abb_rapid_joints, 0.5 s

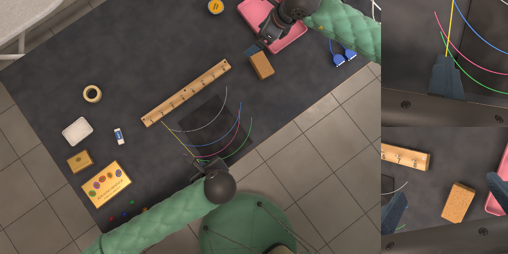R joints 17 63 -13 111 -102 86 10, 682 -479 928, 19 30 -93, 30 -92 -24, 110. L joints 59 23 -89 127 -139 99 93, 508 -88 840, 32 -4 -95, -12 -99 1, 0. Torso joints 703. Camera 542 -64 1815, 8 -9 -99, -68 -73 1
T_ROB_R: MoveAbsJ [17.5,62.9,-13.5,111.2,-101.7,86.2,10.4], vmax, fine, tool0;
T_ROB_R: g_MoveTo 110.0;
T_ROB_L: MoveAbsJ [58.7,22.6,-88.9,127.4,-139.1,99.3,92.7], vmax, fine, tool0;
T_ROB_L: g_MoveTo 0.0;
Set_torso [703.0];

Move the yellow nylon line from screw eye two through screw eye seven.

T_ROB_L: MoveAbsJ [62.0,15.1,-91.6,123.2,-136.6,98.7,94.0], vmax, fine, tool0;
T_ROB_L: g_MoveTo 0.3;
